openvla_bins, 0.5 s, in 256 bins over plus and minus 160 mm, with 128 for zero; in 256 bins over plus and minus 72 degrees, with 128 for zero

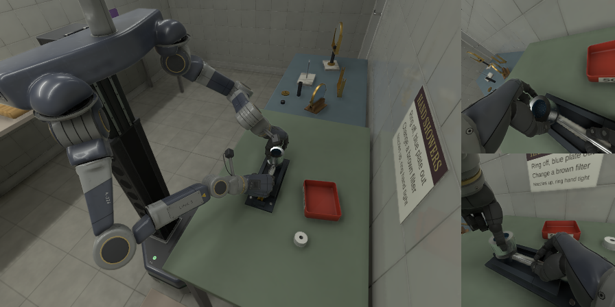R 134 93 853, 36 4 93, 93 2 -36, 0, tips 17 38 123, 16 58 125, 7 44 65, -10 43 58, -22 41 52. L 176 -3 889, 7 72 69, -86 39 -33, 36, tips 16 -11 124, 14 -80 125, 6 -45 63, -10 -43 56, -22 -42 50. Base. Camera 702, -6 -72 -69

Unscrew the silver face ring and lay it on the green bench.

128 125 125 128 128 128 0 128 124 129 127 135 130 128 128 128 128 128 128 128 128 128 126 121 123 128 128 128 56 128 128 128 128 128 128 128 128 128 128 128 128 128 128 128 128 128 128
